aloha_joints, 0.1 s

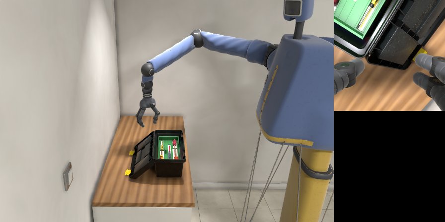R joints 97 39 -118 89 -65 9 102, 827 -289 227, -3 6 -100, 79 62 1, 73, tips 0 -48 177, 15 47 178, -15 48 178. Torso joints 905. Base. Camera 475 1442 1061, 12 -91 -39, -99 -14 1
[1.698, 0.676, -2.057, 1.553, -1.141, 0.163, 1.784, 0.48, 0.000, -0.048, 0.177, 0.015, 0.047, 0.178, -0.015, 0.048, 0.178, 0.905, 0.000, 0.000, 0.000]

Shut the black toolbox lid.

[1.704, 0.656, -2.093, 1.458, -1.131, 0.161, 1.589, 0.48, 0.000, -0.049, 0.177, 0.015, 0.047, 0.178, -0.015, 0.048, 0.178, 0.905, 0.000, 0.000, 0.000]
